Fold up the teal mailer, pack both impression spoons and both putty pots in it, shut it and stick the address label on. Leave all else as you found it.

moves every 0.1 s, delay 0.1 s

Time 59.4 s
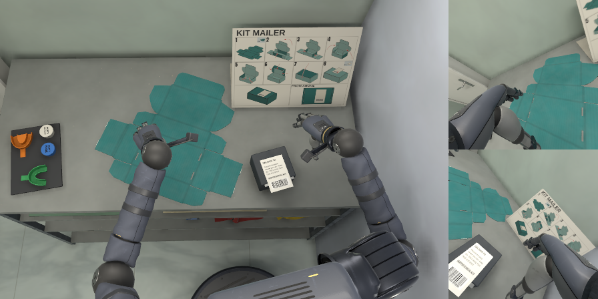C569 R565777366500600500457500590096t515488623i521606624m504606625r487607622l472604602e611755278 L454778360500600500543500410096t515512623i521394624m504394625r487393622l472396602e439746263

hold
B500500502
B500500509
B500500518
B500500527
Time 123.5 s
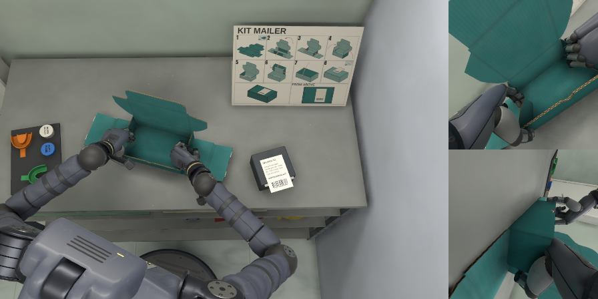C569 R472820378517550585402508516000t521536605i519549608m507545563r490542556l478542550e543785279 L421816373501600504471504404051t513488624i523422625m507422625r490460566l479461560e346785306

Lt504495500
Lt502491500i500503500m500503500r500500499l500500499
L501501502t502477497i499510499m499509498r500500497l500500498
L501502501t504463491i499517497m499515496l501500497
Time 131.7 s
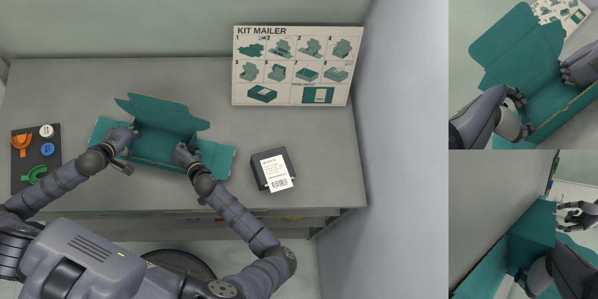C569 R473820378518548586402508516000t521535606i519549609m507545563r490542556l478542550e542786278 L425806373511598514465517408042t515479624i524422625m506422625r490460566l478461560e343783306

L471514530496503497500
L487525527
L503533519
L512525506
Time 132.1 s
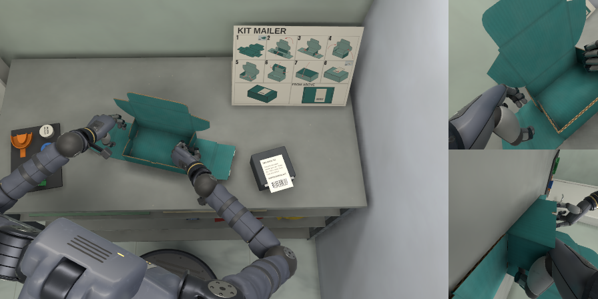C569 R473820378518548586402508516000t521535606i519549609m507545563r490542556l478542550e543786278 L413812384515598509462514408048t515485624i524422625m506422625r490460566l478461560e335776307

L513510497
L512502494
L511501494
L512502495
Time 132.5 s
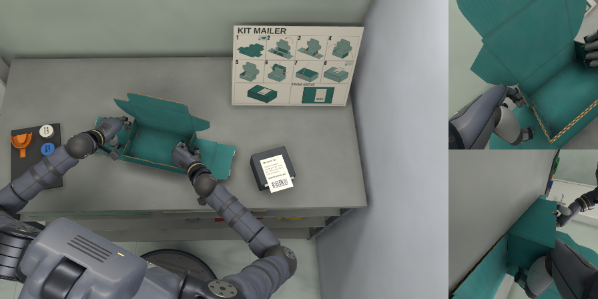C569 R473820378518548586402508516000t521535606i519549609m507545563r490542556l478542550e543786278 L417818385515598509463514408048t515485624i522422625m506422625r490460566l478461560e340780306

R502513500503500499500 L510501497
L505499499i502500501
L499496502500503500500
L486489508500508500500
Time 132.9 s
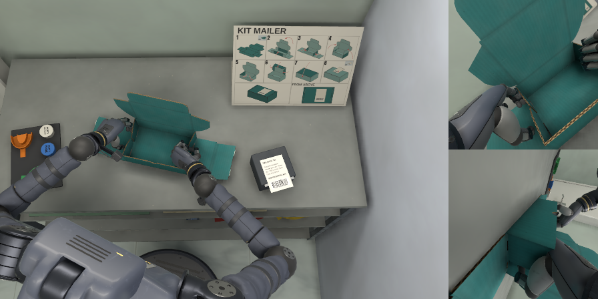C569 R473820378518547586402508516000t521535606i519549609m507545563r490543556l478542550e542786278 L419818384515598509464514408048t515485624i521421625m506422625r490460566l478461560e341781306

L474481513501514501500i503501500
R501513500 L470481512502521501500
L474486509502525500500
R501513500 L478488507502526500500i499500499
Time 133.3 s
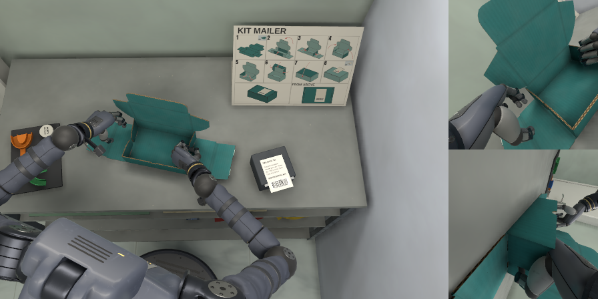C569 R473820378518548586402508516000t521535606i519549609m507545563r490542556l478542550e542787278 L410811387516598508446515417048t515485624i524422626m506422625r490460566l478461560e330768309

L482489506502525500500
L489493505501516500500i499500500
hold
hold
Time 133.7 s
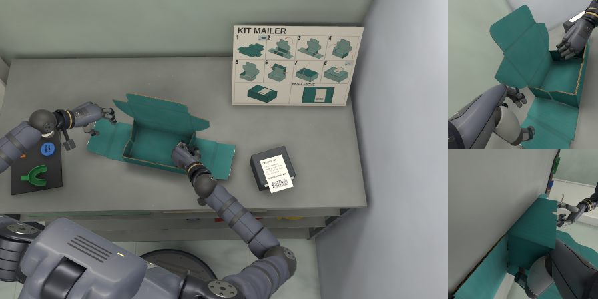C569 R473820378518548586402508516000t521535606i519549609m507545563r490543556l478542550e542787278 L402806389518598506423517439048t515485624i524422625m506422625r490460566l478461560e325757312

hold
L492505504501510500500t500496500i500504500m500504500
L484508506503519500500t500495500i500505500m500505500
L481509507503522499500
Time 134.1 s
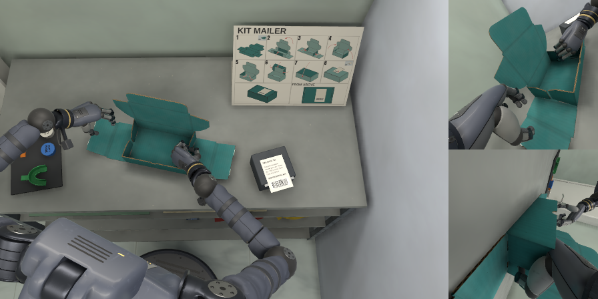C569 R473820378518548586402508516000t521535606i519549609m507545563r490542556l478542550e542787278 L401807389518598505419517444046t515484624i523423625m506423625r490460566l478461560e325757312

L482510507503523500500t500496500r500500499
L483511506503523500500t501486498i500507499m500507498r500500497l501500498
L485513505503523500500t500498500i500502500m500502500r500500499l501500500
L489520503502523500500t500503501i500499501m500498501r500500501
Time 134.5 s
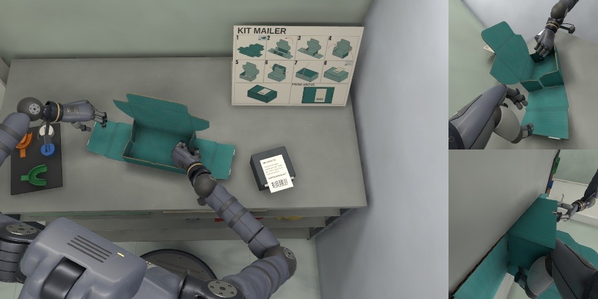C569 R473820378518548586402508516000t521535606i519549609m507545563r490543556l478542550e542787278 L393810391520598503405520475032t515476624i523429625m506429625r490460565l479461559e329761315

L494526501501522500500i500496500l500500501
L498527500500515499500i500498500m500498500
L503524501500508498500
L513515498499503496500
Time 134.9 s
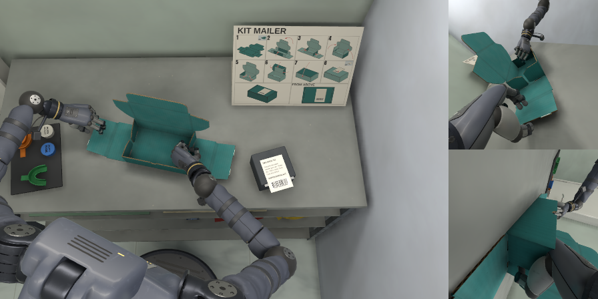C569 R473820378518548586402508516000t521535606i519549609m507545563r490543556l478542550e542787278 L390820391522598500403522504036t515479625i523427625m506427625r490460566l479461560e337766321

L522503497499502493500
L520486496499506491500
L514473497499510491500
L514464498499507491500
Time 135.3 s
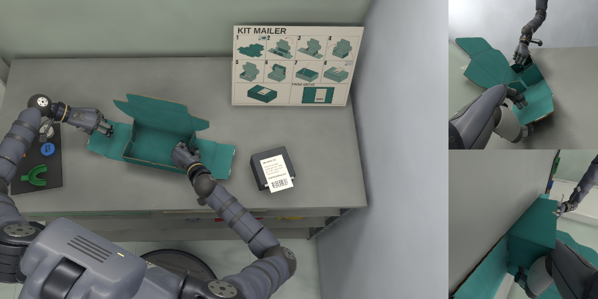C569 R473820378518548586402508516000t521535606i519549609m507545563r490543556l478542550e542787278 L397820389531595497406531510038t515480625i524427625m506427625r490460566l479461560e341770323

L518461498498503491500e497494502
L523463496497501490500t500498499e498496501
L530467496497500489500
L535473495498500489500
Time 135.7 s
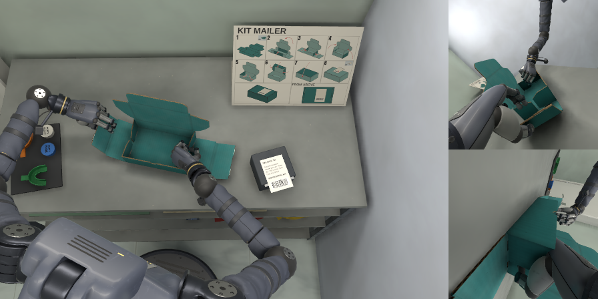C569 R473820378518547586402508516000t521535606i519549609m507545563r490542556l478542550e542786278 L405804387544590493412544516038t515481625i524427625m506427625r490460566l479461560e341768324

L538480494498500490500
L539488493498500491500
L540494493498500491500t500497500
L537501494498500492500
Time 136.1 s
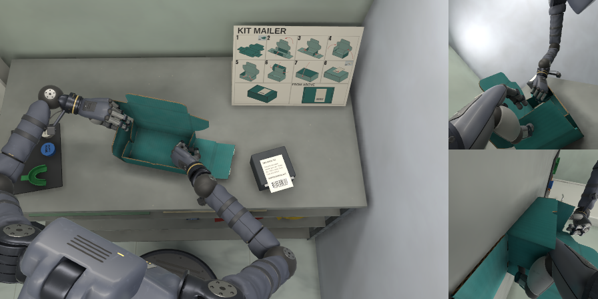C569 R473820378518548586402508516000t521535606i519549609m507545563r490542556l478542550e542786278 L422794383556582490419557515038t515480624i524427625m506427625r490460566l479461560e345772324

L531506495499500494500e513511500
L520513498
L508517501
L492516504500499501500t499499500
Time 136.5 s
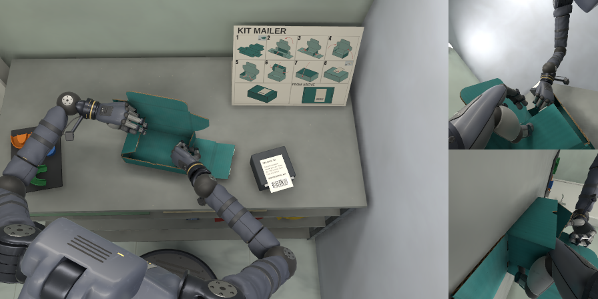C569 R473820378518547586402508516000t521535606i519549609m507545563r490542556l478542550e542786278 L435795380563577489424564514036t515478624i524427625m506427625r490460566l479461560e350776324

L480512506500500503500
L476510507500500505500t499504501
L480510507501500505500t499505501
L484512506t500506501
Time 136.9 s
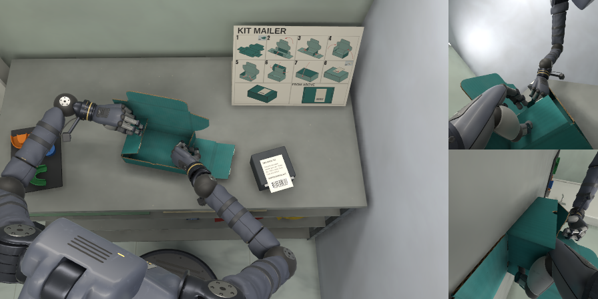C569 R473820378518547586402508516000t521535606i519549609m507545563r490542556l478542550e542786278 L428800382560579490422561514032t515475624i524427625m506427625r490460566l479461560e349776323

L487515505500500501500
L492517503500500502500t501501500
L499518502500500505500
L506517501501500507500
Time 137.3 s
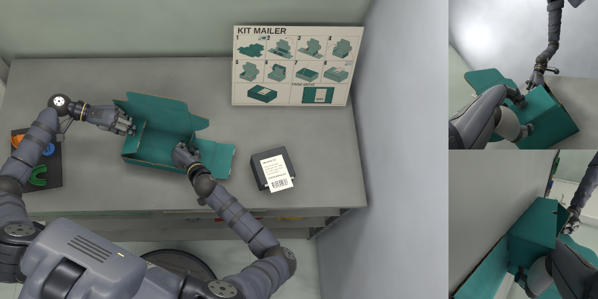C569 R473820378518547586402508516000t521535606i519549609m507545563r490542556l478542550e542786278 L422805383558581490420558515039t515480625i524425626m506427625r490460566l479461560e348776323

L509514501501500508500i500502500
L507509501501500506500
Lm500501501
hold
